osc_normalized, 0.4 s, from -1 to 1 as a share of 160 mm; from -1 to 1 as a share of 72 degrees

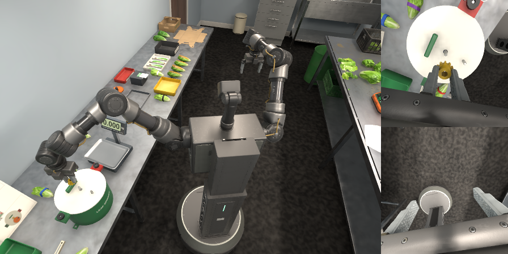R 564 -285 363, 0 0 -100, 0 -100 0, 110. L -108 737 272, 0 0 -100, -14 -99 0, 23. Base. Camera -646 267 1146, 68 -9 -73, -11 -99 2

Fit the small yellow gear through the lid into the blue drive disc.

[0.000, 0.000, 0.000, 0.000, 0.000, 0.000, -1.00, 0.023, -0.007, -0.112, 0.000, 0.001, -0.008, 0.99, 0.000, 0.000, 0.000]
